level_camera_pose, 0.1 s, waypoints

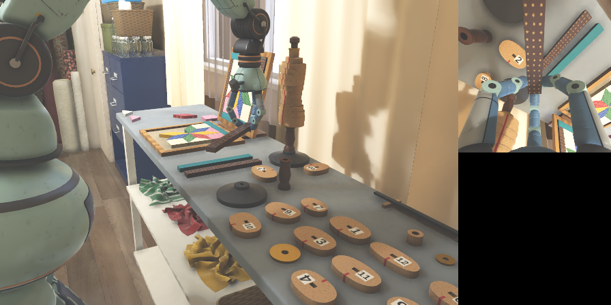R 50 264 979, -1 100 -1, -55 1 83, 24, tips 0 -20 145, 18 10 145, -17 10 145. Base. Camera 394, 0 33 94, 100 1 0
R513566495499600499445501583024t500500500i500500500m500500500 B500500500

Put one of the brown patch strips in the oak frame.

R501566513498600499466500594010t500509496i487493494m512493494
